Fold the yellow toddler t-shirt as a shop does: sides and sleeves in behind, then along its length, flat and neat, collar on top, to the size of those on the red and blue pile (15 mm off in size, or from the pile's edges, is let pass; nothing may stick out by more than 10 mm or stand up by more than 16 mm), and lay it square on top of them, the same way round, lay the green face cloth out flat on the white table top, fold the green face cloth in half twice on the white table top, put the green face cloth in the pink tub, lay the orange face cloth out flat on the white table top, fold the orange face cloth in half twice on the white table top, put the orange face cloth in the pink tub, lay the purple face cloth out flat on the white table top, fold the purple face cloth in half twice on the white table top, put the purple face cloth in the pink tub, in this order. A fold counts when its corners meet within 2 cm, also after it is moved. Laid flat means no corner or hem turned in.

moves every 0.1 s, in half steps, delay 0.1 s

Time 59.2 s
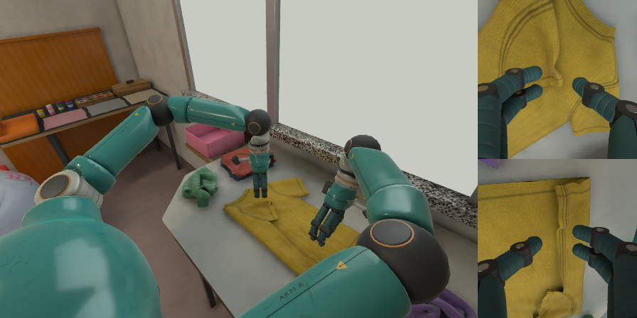C534 R546629350470592475431460440034t500474645i512525647m488525647e544569294 L508629400500600500508500600033t500526645i512475646m488476647e437566419

R502498500502500498500
R500500500 L500502500
hold
hold
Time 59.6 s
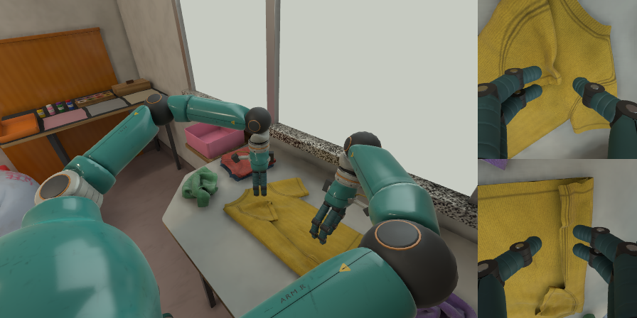C534 R546629351471593476430463439034t500474645i512525647m488525647e544567292 L508629400500600500509500600033t500526645i512475647m488475647e436565419

hold
hold
B504495500
B511487500
B518479500
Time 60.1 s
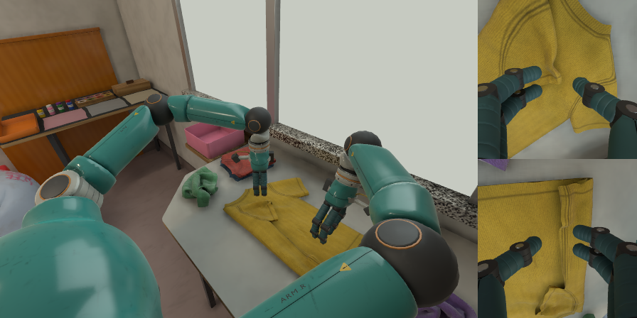C534 R547628350472593476430463439034t500474645i512525647m488525647e545567292 L509628400500600500509500600033t500526645i512475647m488475647e437565419

B521475499
B521475499
B517480500
B509489500
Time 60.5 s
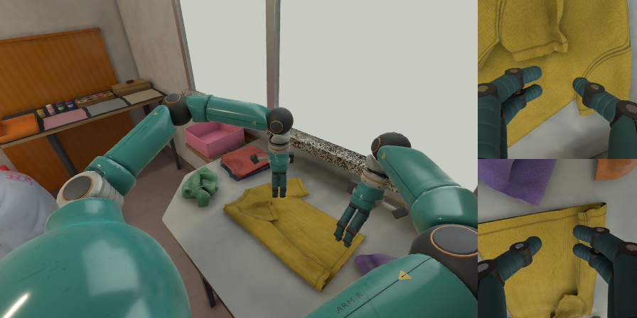C534 R561629348471593476430463439034t500474645i512525647m488525647e557567289 L523629397500600500509500600033t500526645i512475647m488475647e450565417

hold
hold
hold
hold
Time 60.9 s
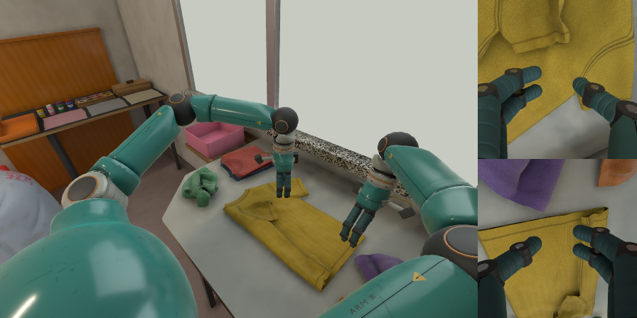C534 R563628347471593476430463439034t500474645i512525647m488525647e561567289 L525629397500600500509500600033t500526645i512475647m488475647e454565416

hold
hold
hold
R501500506502500498500 L504500503500508500500
R502500513503500495500 L507500507500516500500i500501500
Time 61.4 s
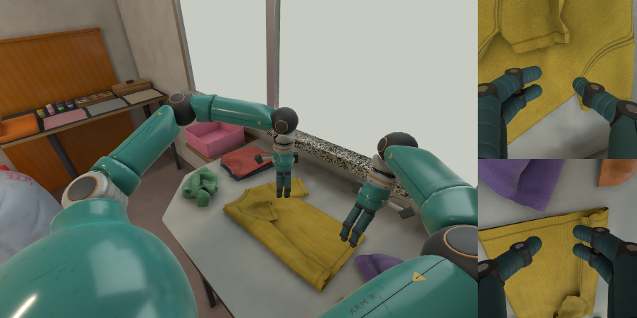C534 R563629347471593476430463439034t500474645i512525647m488525647e561567289 L525629397500600500509500600033t500526645i512475647m488475647e454565416

R501500516505500493500 L508500510500520500500
R499502516505500493500 L508500512500522500500m500501500
R500502518505500493500 L510502512500526500500t500499500
R502502521507498493500 L511502514500528500500
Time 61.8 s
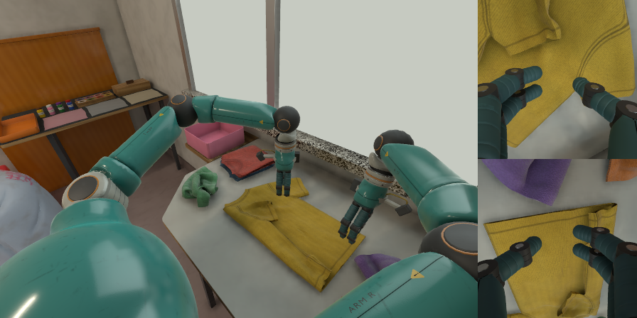C534 R563629350475595480428468438034t500474645i512525647m488525647e560566290 L526629399500600500523500597033t500526645i512476646m488475647e455566416

R502502521508498491500 L513502517500530500500
R502504521508500491500 L513502515500532500500m500501500
R502506523508500491500 L515502517500532500500i500501500
R504506523508500489500 L516502520500532498500i500501500
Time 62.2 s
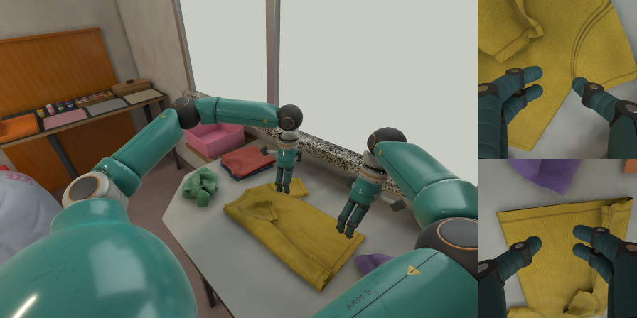C534 R564629355481597485427476436034t500474645i512525647m488525647e560566291 L529629402499600500545500589032t500525645i512476646m488476647e457568415

R504506521508500489500 L517504518500534498500t500499500
R504506521508500489500 L517504518500536500500m500501500
R506508522508498491500 L518506520500536500500t500496499i500503499m500503499
R506508520508498491500 L518506522500536500500t500499500i500501500m500501500
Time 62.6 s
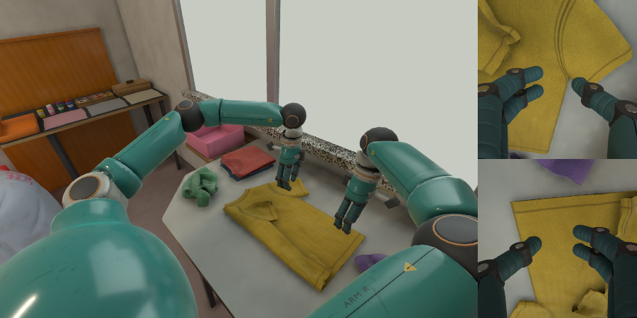C534 R565631360489599491426485434034t500474645i512525647m488525647e559565292 L533630406500600500566500575030t500524645i512477646m488477647e459570414

R506510520505500493500 L518508520500536500500
R506512520505500495500 L518508520500534500500
R507514518503500496500 L518514520500532500500
R507516516503500496500 L521518518500532500500
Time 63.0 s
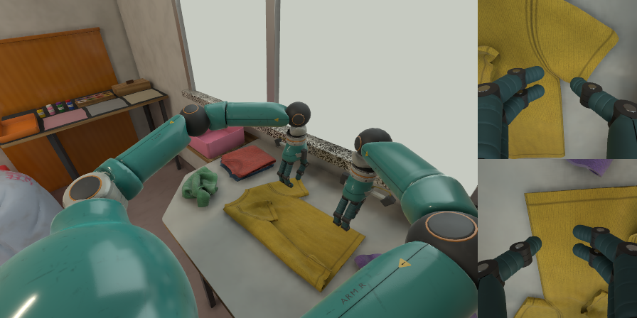C534 R566633365494600495426492433034t500474645i512525647m488525647e559566294 L537632411499600499584501555028t500523645i512478646m488478647e463573412

R507518516503500496500 L519520518500530500500
R506518513503500496500 L519520518502528500500
R506514513503500496500 L517522518502526500500
R506514511503502496500 L515520515500524500500
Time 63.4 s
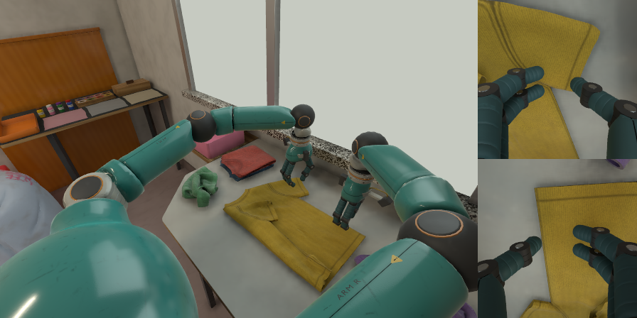C534 R568637368496600497426495433034t500474645i512525647m488525647e558568296 L541636415499600500594501534028t500523645i512478646m488478647e467577409

R504514509503502496500 L514518513500522500500
R505512507502500498500 L512514511500518500500
R503506505 L507510507500510500500
hold
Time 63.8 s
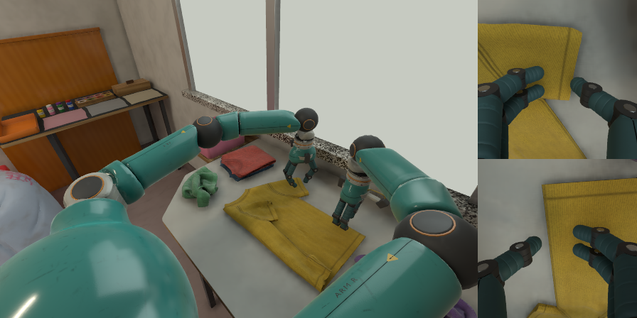C534 R569640370498600499425498433034t500474645i512525647m488525647e558570298 L544640418498600500598502518028t500523645i512478646m488478647e471580406

hold
hold
R500504500 L500504502
R500510500 L498508502
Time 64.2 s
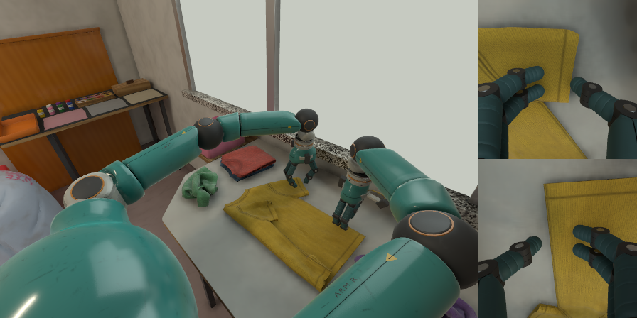C534 R569640371498600499426498433034t500474645i512525647m488525647e558570298 L544640418498600500599502517028t500523645i512478646m488478647e472581406

R500514500 L498512500
R500516500 L498514500
R500516500 L496516499
R500516500 L496516499
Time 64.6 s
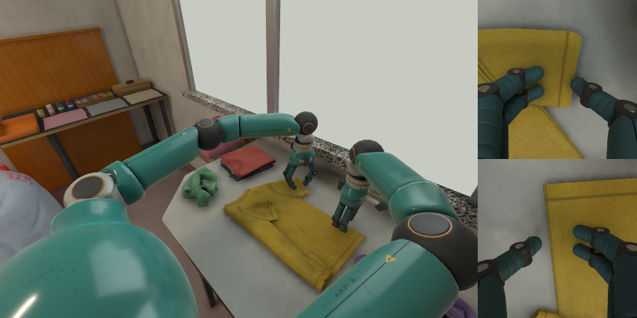C534 R569643371498600499426498433034t500474645i512525647m488525647e558572298 L543643418498600500599502517028t500523645i512478646m488478647e471582407

R500514500 L496514499
R500512500 L498512500
hold
hold
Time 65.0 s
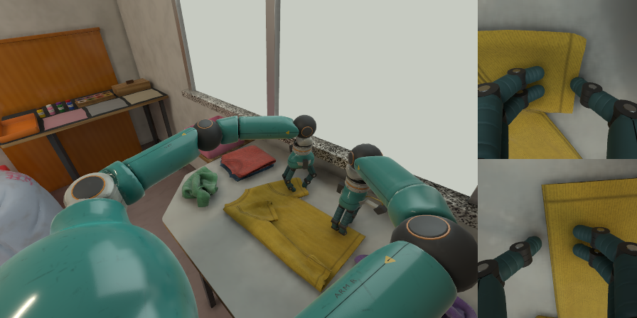C534 R569645371498600499426498433034t500474645i512525647m488525647e558573298 L543645418498600500599502517028t500523645i512478646m488478647e470583408

hold
R498504498t500502500i500498500m500498500 L498504500t500498500i500502500m500502500
R496504497t500508498i500494499m500494499 L496506499t500491497i500506498m500507498
R496504497t500501500i500499500m500499500 L496506501t500483494i500513496m500513496
R498504498t500508498i500494499m500494499 L496504501t500477490i500518494m500518494
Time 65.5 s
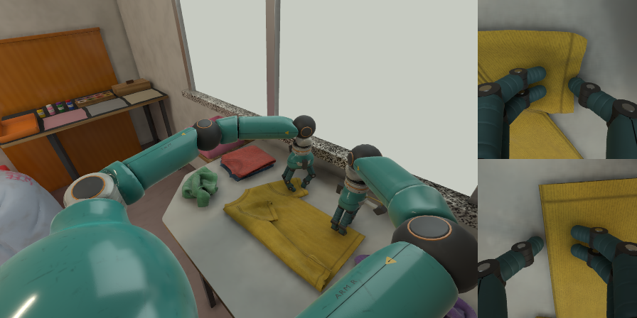C534 R568645370498600499426498433027t500478645i512522646m488522646e558573298 L542646418498600500599502517020t500518644i512481645m488482645e470583408

R498502498t500501501i500499501m500498501 L496502499t500482492i500515495m500515495
R497502495t500503500i500498500m500498500 L496500499t500488495i500511496m500511496
R497502495t500509497i500493498m500492498 L496500499t500490496i500509497m500509497
R496502497t500503501i500497501m500496501 L496500499i500510497m500510497
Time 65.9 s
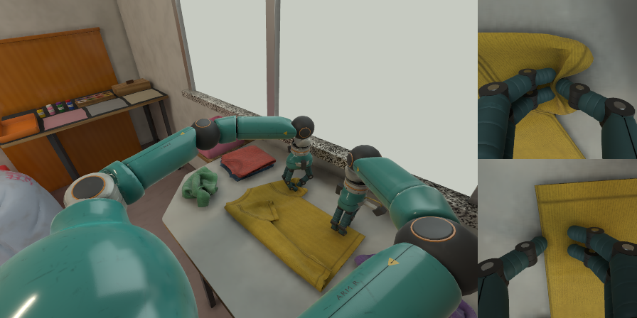C534 R568645369498600499426498433021t500481645i512518646m488518646e559573297 L541646418498600500599502517000t500507640i512490643m488491643e469583409

R496502497t500502501m500497501 L496500499t500489495i500511497m500511496
R496502497t500500502i500499502m500498501 L496500499t500488494i500511496
R495502495t500502501i500497501 L496500499t500486493i500512495m500512495
R495502495t500508497i500496499m500495498 L496502501
